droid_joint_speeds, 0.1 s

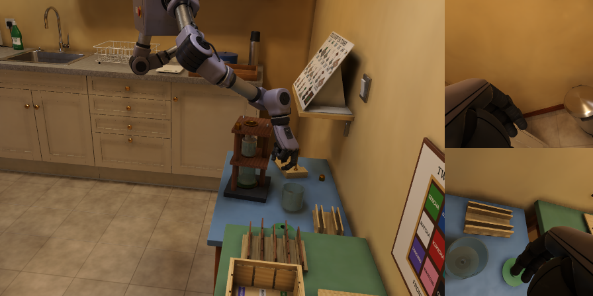R joints -31 64 93 39 -59 80, 278 -645 217, -20 23 -95, 37 -88 -29, 38, tips 15 20 125, 23 73 126, 5 73 125, -11 40 66, -27 38 60. L joints -20 3 139 0 -80 0, 346 285 320, 3 5 -100, -100 2 -2, 31, tips 15 -24 125, 23 -70 125, 5 -69 125, -11 -40 66, -27 -37 59. Torso joints 700. Base. Camera -380 -1683 792, 35 84 -40, 93 -37 5

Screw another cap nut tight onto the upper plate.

[0.06, -0.01, -0.03, 0.01, -0.02, -0.04, 0.60, 0.000, 0.000, 0.000, 0.000, 0.000, 0.000, 0.000, 0.000, 0.000, 0.000, 0.000, 0.000, 0.000, 0.000, 0.000, 0.05, -0.06, -0.02, -0.02, -0.01, -0.04, 0.68, 0.000, 0.000, 0.000, 0.000, 0.000, 0.000, 0.000, 0.000, 0.000, 0.000, 0.000, 0.000, 0.000, 0.000, 0.000, 0.000, 0.220, -0.108, 0.26]
